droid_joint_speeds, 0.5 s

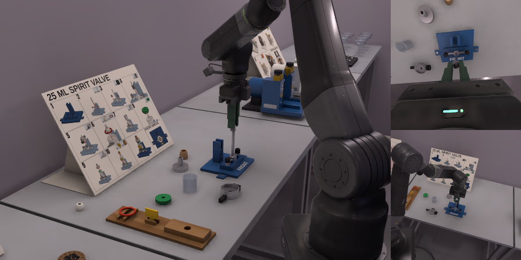R joints 58 35 86 0 59 -32, 269 -449 142, 1 0 -100, -44 -90 0, 15. Torso joints 455. Base. Camera 350 811 578, 2 -94 -34, -100 -2 0

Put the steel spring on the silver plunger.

[0.00, 0.21, 0.10, 0.00, -0.31, 0.00, 1.00, 0.000, 0.000, 0.000, 0.000]
